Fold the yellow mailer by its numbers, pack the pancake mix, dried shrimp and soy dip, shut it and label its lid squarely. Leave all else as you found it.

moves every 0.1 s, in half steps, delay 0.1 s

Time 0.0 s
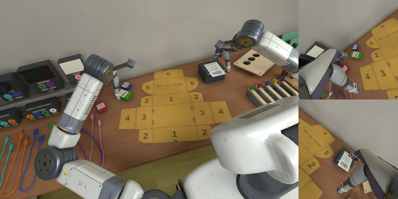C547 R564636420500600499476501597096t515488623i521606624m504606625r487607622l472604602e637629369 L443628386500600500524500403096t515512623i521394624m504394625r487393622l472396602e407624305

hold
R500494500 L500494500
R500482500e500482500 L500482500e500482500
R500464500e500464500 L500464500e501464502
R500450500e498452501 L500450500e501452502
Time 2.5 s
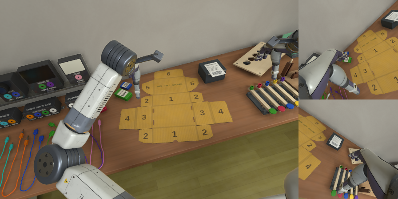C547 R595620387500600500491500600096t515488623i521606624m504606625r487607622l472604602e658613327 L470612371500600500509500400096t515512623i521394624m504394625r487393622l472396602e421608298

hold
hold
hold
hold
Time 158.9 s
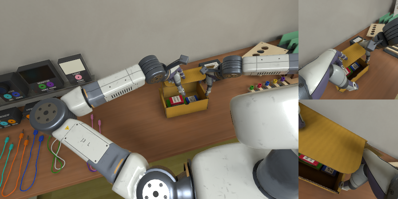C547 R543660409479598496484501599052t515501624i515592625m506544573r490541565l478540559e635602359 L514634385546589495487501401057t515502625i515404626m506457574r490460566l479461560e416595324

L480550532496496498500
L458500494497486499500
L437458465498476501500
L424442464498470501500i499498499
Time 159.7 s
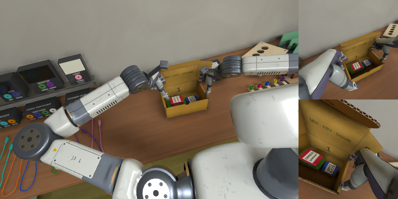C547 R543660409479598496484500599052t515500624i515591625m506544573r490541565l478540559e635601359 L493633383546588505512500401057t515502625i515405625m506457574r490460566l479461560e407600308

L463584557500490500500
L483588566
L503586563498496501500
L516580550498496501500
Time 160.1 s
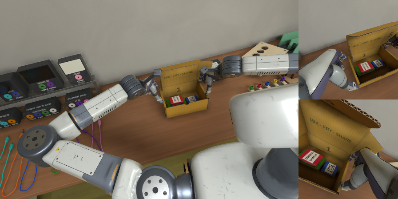C547 R543660409479598496484500599052t515500624i515591625m506544573r490541565l478540559e635601359 L487649393546588508518499402057t515502625i515404625m506457574r490460566l479461560e407604308

L521560532
L514532515
L504510507
hold
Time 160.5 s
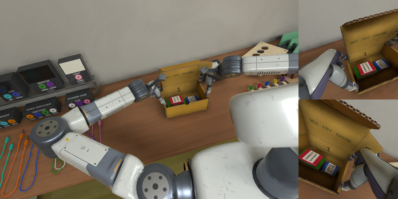C547 R543660409479598496484500599052t515500624i515591625m506544573r490541565l478540559e635601359 L490658398546589508519499402057t515502625i515404625m506457574r490460566l479461560e410606316

L501502504499500498500
hold
hold
L499504503
hold
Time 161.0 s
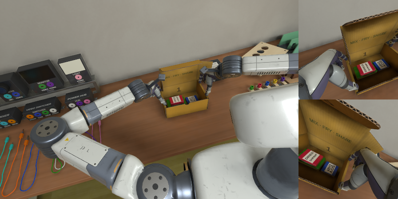C547 R543660409479598496484500599052t515500624i515591625m506544573r490541565l478540559e635601359 L490658398546588508519499402057t515502625i515404625m506457574r490460566l479461560e410606316

Rt500501500 L499506503t500503500i500497501
Rt500500501i500502500m500500501 L501512504i500496501
R502518499t500498500i500504500r500500501 L501522504501500502500
R503500498498500501500i500505500l501499501e505492497 L501530504e504502507
R515484497500496507500t499497500 L502528503t500499500
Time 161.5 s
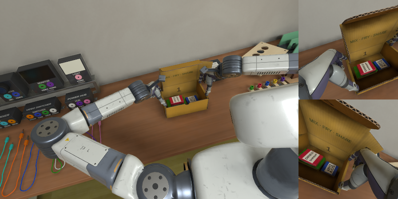C547 R543660409480598496484501599052t516501624i516592626m506544574r490541565l478540559e635601359 L490660398546588508519499402062t515506625i515401626m506457574r490460566l479461560e410607316

R536474496500492519500i499504500 L503528501t498494501i500501500
R558476498501486528500i500501500 Lt498486502i500508501m500500497r500500498l500500498
R575486508499484534500 Lt498478503i500516502r500500497l501500497
R579492522497484535500i500499500 L504528499498498501500m500500497
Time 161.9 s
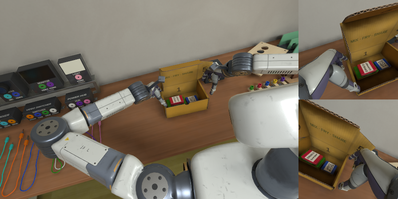C547 R548656407470595495479498598058t515497624i515597625m506544574r490541566l479539560e645602353 L490660399546588509519500402063t518508624i516403626m506457573r490460565l479461559e410606317

R577492533495486537500 Lm500500497r500500497l501499497
R559494550495486537500 Lm500500497r500500497
R531496577495486537500 L504528495m500500497r500500497l500500498
R494500575495488529500 Lm500500497r500500497l500500498
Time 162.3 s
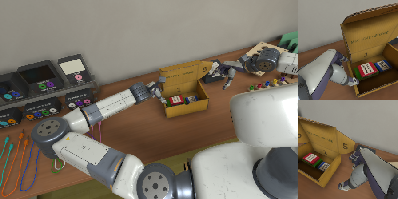C547 R562653413448584489470494595057t515497624i515596625m506544574r490541566l479539560e659610343 L490660399546588512521502402044t520491627i516409628m506457569r490460561l479460555e410607317

R457502540497492517500e463520534 Lt495496500i499509501m500500497l500500498
R443504490 Lm500500497r500499498l500499498
R463508450 Li500508501m500500497r499499498l500499498
R481514431502504499500 Lt495497500m500499498
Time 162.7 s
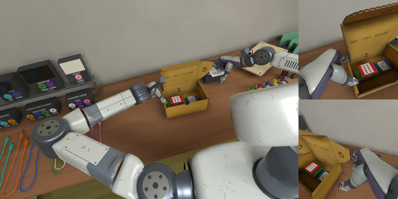C547 R557652420437576484465491593057t515497624i515596625m506544574r490541566l479539560e654615347 L490660399546588512521503402043t520491627i516409628m506457565r491460558l479460553e410607316

R480516429503510501500 Lr499499499l500499499
R461516433504514502500 Li499507501m500499499
R441514443504514502500i501496501 Lr500498499
R429510458507516503500i502496501
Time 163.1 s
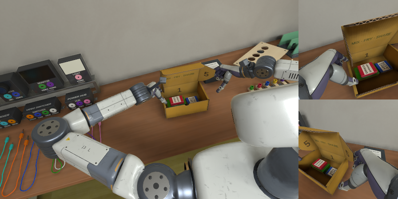C547 R553655407436576490472489595059t515497624i513599625m506544574r490541566l479539560e658611343 L490660399546588512521503402043t519490627i516409628m506456563r490458557l478458551e410607316

R419506479507518503500i502497501
R414504496508520502500i503497501e443550544
R419500515508518502500i503496501e435534547 Lt497499500
R431496526507518503500i503498500e436528542
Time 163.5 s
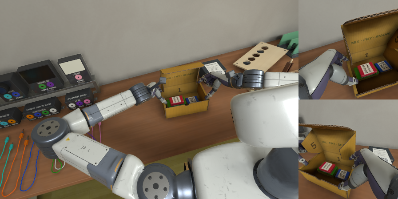C547 R538656401435576501484484597057t515497624i514595626m506544574r490541566l479539560e652619349 L490660399546588512521503402043t519490627i516408628m506455563r490457556l478458551e410607316

R448496534506516501500
R463498534506514501500i501503500
R477500527i500504500
Ri500504499
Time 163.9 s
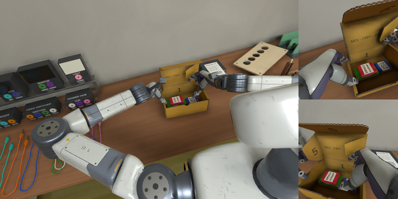C547 R527655407435575513495479598056t515497624i516593626m506544574r490541566l479539560e640625356 L490660399546588512520503402043t519490627i516408628m506455563r490457556l478458551e410607316

Ri499504499
hold
Ri499505499
hold
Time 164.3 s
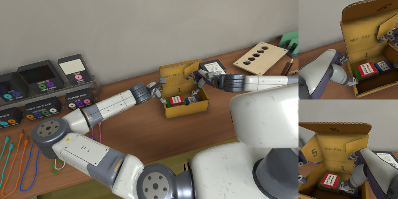C547 R526654408435575513496479598056t515497624i516594626m506544574r490541566l479539560e639625357 L490660399546588512520503402043t519490627i516408628m506455563r490457556l478458551e410607316

R517500496498496497500t500510500i499491500
R553494479493484493500t500512500i499488500
R588492474489474490500t500511500i500489500e585434451
R605492489487472492500t500510500i500489500e585426444
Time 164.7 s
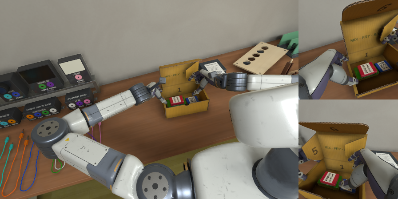C547 R530654406436576509491481598044t515505625i515586626m506544574r490541566l479539560e644622354 L490660399546588512520503402043t519490627i517409628m506455563r490457556l478458551e410607316

R594478515487478492500t500510500i500495500 Lt496498500
R562450543487492484500t500503500i500495500
R529424555487502477500t500502500
R506406556489508472500t500499500
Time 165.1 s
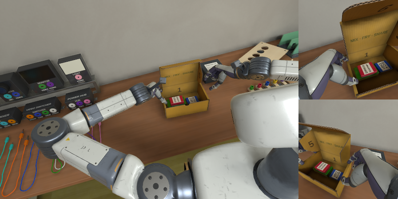C547 R548649407441581495477490597029t515516625i515577626m506544574r490541566l479539560e655607346 L490660399546588512521503402043t519490627i516408628m506455563r490457556l478458551e410607316

R491398552491508472500t501505499i501494499m500500499r500500499l500501499e442422528
R480396542495508474500t500503500i500499500m500500501r500499500l500501500e435422526
R472396537499504477500m500500501e430426522
R467396534501502480500e428432518
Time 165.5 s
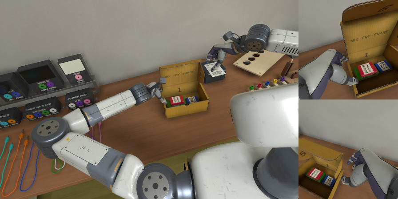C547 R549629416456590492481499598025t515519624i516573625m506543574r490540566l479539559e645592351 L490660399546588512520503402043t519490627i516408628m506455563r490457556l478458551e410607316

R454412528502502482500
R427446519504502481500r500501500
R400476511503500479500
R383494507503500479500e373466521
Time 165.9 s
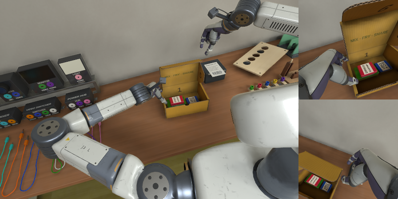C547 R540611420469595494482500598026t515519625i515575626m506543574r490540566l479540560e629580355 L490660399546588512521503402043t519490627i516408628m506455563r490457556l478458551e410607316

R398500505503500483500l500499500e391474512
R440504503
hold
hold
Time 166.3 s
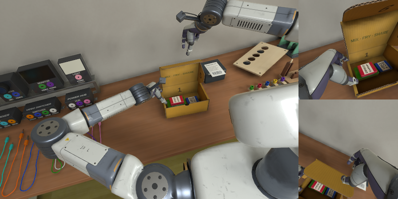C547 R521610420480598496482500598026t515519625i515575626m506543574r490540566l479539560e608575358 L490661399546588512520503402043t519490627i517408628m506455563r490457556l478458551e410607316

hold
Li499508501
hold
R500504507
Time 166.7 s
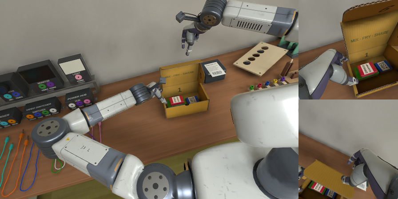C547 R521610420479598496482500598026t515519625i515575626m506543574r490541566l479539560e608575358 L490661399546588512520503402043t519490627i517408628m506455563r490457556l478458551e410607316

R499506510
R498506511
hold
R499504506
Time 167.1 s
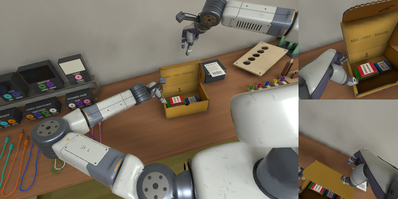C547 R521610421479598496482500598026t515519625i515575626m506543574r490541566l479539560e608575359 L490661399546588512520503402043t519490627i517408628m506455563r490457556l478458551e410607316

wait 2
L500506500
L500488500
L502486499493506500500
L502494499496510501500
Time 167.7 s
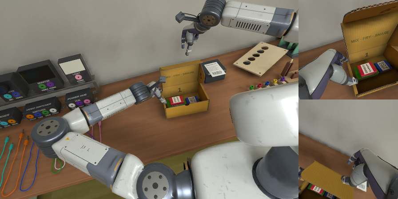C547 R521611422479598496482500598026t515519625i515575626m506543574r490541566l479539560e608575359 L490660399546588510520501402040t517489627i516413628m506455563r490457556l478458551e410606316

L501506497i500501500
L500514500
L500524500
L500534500
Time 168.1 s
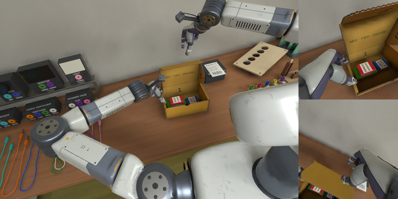C547 R521610422479598496482500598026t515519625i515575626m506543574r490541566l479539560e608575359 L490659398546589507516499401037t516489627i515418629m506455563r490457556l478458551e410606316

L502536499
L502534499498500501500
hold
hold
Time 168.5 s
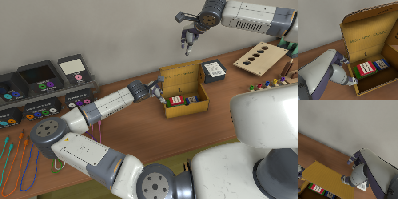C547 R521610421479598496482500598026t515519625i515575626m506543574r490541566l479539560e608575359 L490660398547588507515500401037t518489627i516419629m506455563r490457556l478458551e410606316

hold
R502538496
R506572484499502498500
R510578465501504497500e531508499 L504534499
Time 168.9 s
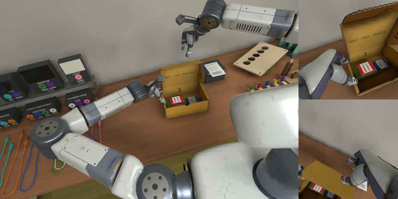C547 R521614420480598496482500598026t515519625i515575626m506543574r490541566l479539560e609576359 L490660398547588507515500401037t518489627i516419629m506455563r490457556l478458551e410606316

R512560449502506496500e528492491
R508550440506506494500e523484487
R508554442512504492500e515486490
R505560449521502491500t500499500e506486491
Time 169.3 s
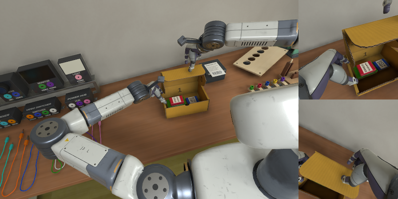C547 R524627408483599502486496599025t515520625i515575626m506543574r490541566l479539560e615575357 L490660398546588509516502401037t519489627i516418629m506455563r490457556l478458551e409607316

R503566460529502490500
R501566468535502491500t500498500 L501532502
R499566477536502493500
R500560481538502496500
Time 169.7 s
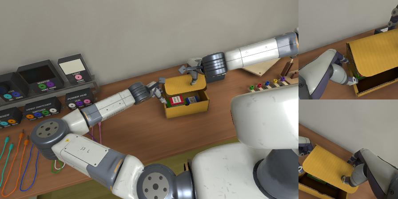C547 R525638401489597522487477596026t515518624i515575626m506543575r490541566l479539560e614574357 L491660398546588510516503401037t519489627i516418629m506455563r490457556l478458551e409607316

R499554484539502498500
R499550484540502500500
R499550484539502501500e465558527
R500548486533502503500e475576531
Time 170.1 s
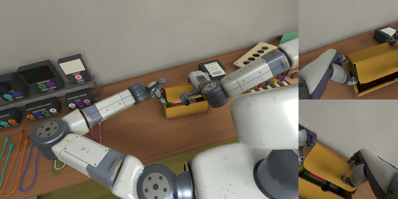C547 R525647397490587548487452587027t515518624i515575626m506543574r490541566l479539560e608578360 L491660398546588510516503401037t519488627i516417629m506455563r490457556l478458551e409607316

R501548487525502502500e483580528
R499532496516502502500e487552516
Rt501501500
hold
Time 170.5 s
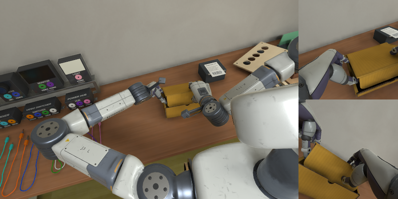C547 R526653394489579561489439578027t514518624i515575626m506543574r490541566l479539560e605591365 L491660399546588510516503401037t519488627i517417629m506455563r490457556l478458551e409607316

R498506508
hold
Rt502501500
Ri500499499 L498520501t497503499i499499499m500500501r500500501
L498500501t496511499i498492499m500501505r500502503l501501503
R496508505493500500500 L488484503t496520498i498484497m500500506r500501505l501503505
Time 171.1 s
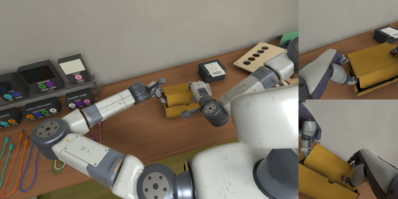C547 R526653394490579561489439578027t514518624i515576625m506543574r490541566l479539560e604591365 L491660399546588509516502401038t519488627i517415629m506455563r490457557l478458551e410607316

R494514499482500498500 L472470504t496520497i498482496m500502508r500501505l500502504e492482481
R492518491472500497500t501506500i501495500m500500499r500500499l500501499 L466468503t498513497i499486496m500500507
R493518486467500497500t501508499i501492499m500500497r500500497l501500497 Lt500505498i500494498r500500502l500500502
R495520484465500497500l501500497 Lr500500502
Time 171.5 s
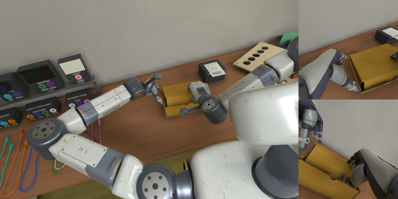C547 R525655393491585552488448584026t516519624i515576625m506543574r490541566l479539560e605592365 L486655399546588507516500401066t515509624i515399625m506457572r490459562l478461556e408605313

R498520487461500495500t499496500i500501500m500500501r500500501l500500501e515496497 Lr500500502
R500520488463498495500t499494501i500502501l500500502e512496497 L500500500r500500502l500500502
R501520490472498497500i499502501 Lr500500502
R500522493479500497500t500498500 Li500497499
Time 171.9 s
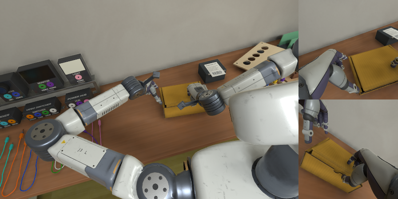C547 R524660389493596529487471595025t515520624i515576625m506543573r490540565l479539559e608591364 L486655399546589506516499401067t515510623i515399625m506456574r490459564l478461558e408605313

R501524494484500498500 Lr500501501l501500501
R501520497489500498500
Ri501497500
hold
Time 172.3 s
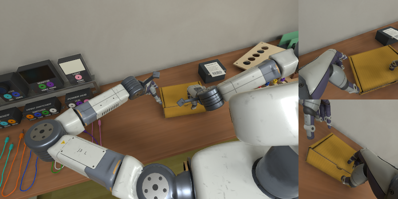C547 R524662388494598518487481597028t515518624i514578626m506543574r490540566l479539559e609593365 L486655399546589507516499401068t515510623i515399625m506456574r490460566l479461560e408605313

Ri501494500 Lt500500501
hold
Ri502493500
Ri502493500
